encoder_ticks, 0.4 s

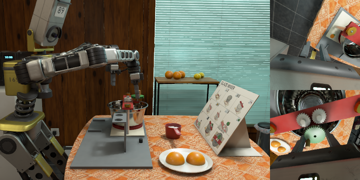R joints 104 2 -100 65 -81 84 61, 527 26 952, 14 -1 -99, 0 100 -1, 68. L joints 121 62 -110 116 -74 91 -114, 383 262 974, 0 0 -100, 25 -97 0, 32. Torso joints 345. Base. Camera 473 -1291 1227, 3 98 -19, 100 -3 1
3226,2075,911,2784,1126,3003,2746,68,3426,2749,793,3363,1208,3080,747,32,345,0,0,2048

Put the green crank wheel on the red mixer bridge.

3207,2077,900,2795,1113,2982,2756,57,3426,2749,793,3363,1208,3079,747,32,345,0,0,2048
